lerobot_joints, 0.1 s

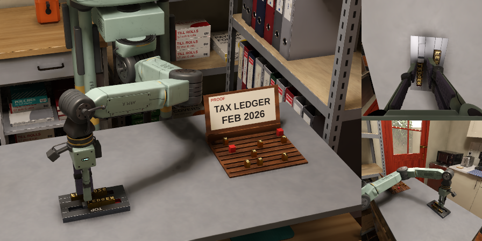R joints -13 102 81 84 81 100 17, 722 -285 67, 4 0 -100, -100 -1 -4, 23. Torso joints 599. Base. Camera 1943 -467 998, -81 29 -51, 34 94 0
{"j1.pos": -12.7, "j2.pos": 102.4, "j3.pos": 80.7, "j4.pos": 83.5, "j5.pos": 80.6, "j6.pos": 99.6, "j7.pos": 17.0, "grip.pos": 20, "t1.pos": 598.7, "forward.pos": 0.0, "left.pos": 0.0, "turn_left.pos": 0.0}

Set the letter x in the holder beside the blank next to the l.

{"j1.pos": -18.7, "j2.pos": 103.2, "j3.pos": 78.2, "j4.pos": 88.3, "j5.pos": 78.6, "j6.pos": 101.5, "j7.pos": 7.2, "grip.pos": 20, "t1.pos": 597.4, "forward.pos": 0.0, "left.pos": 0.1, "turn_left.pos": 0.0}
